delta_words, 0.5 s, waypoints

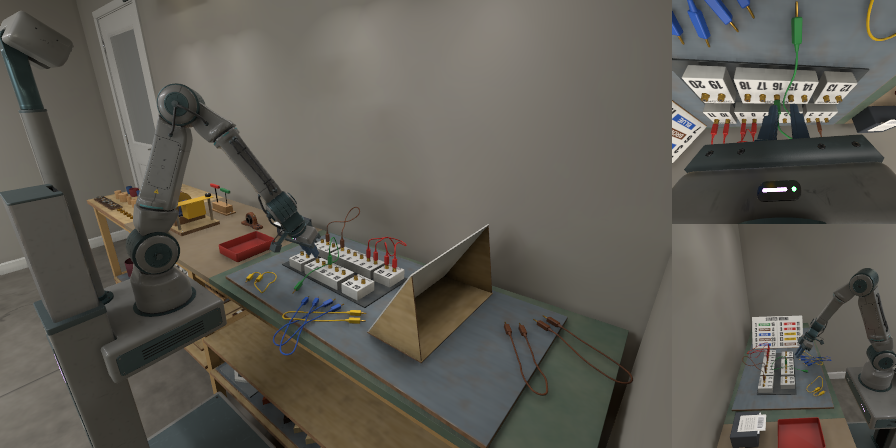R -95 493 1029, 30 84 45, -82 -2 58, 17. Base. Camera 629, -1 36 93, 100 4 0

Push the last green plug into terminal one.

R left 33 down 43 away 2 tipnear 19 ccw 4 tipleft 11 open 5 B500500500
